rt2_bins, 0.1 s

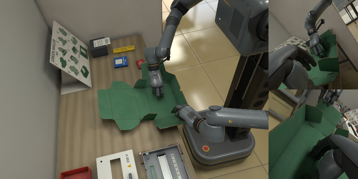R 434 -41 819, 0 1 -100, 12 99 1, 49, tips 17 14 123, 26 79 125, 6 79 124, -13 41 67. L 377 205 896, 15 -38 -91, -35 84 -41, 50, tips 17 -12 123, 26 -79 124, 6 -79 124, -13 -40 67. Base. Camera 607 726 1776, -3 -65 -76, -98 19 -12

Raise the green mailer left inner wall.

0 128 128 128 128 128 128 166 128 128 128 128 128 128 128 128 128 128 128 128 130 115 137 135 131 123 132 128 127 128 128 128 128 128 128 128 128 128 128 128 128 128
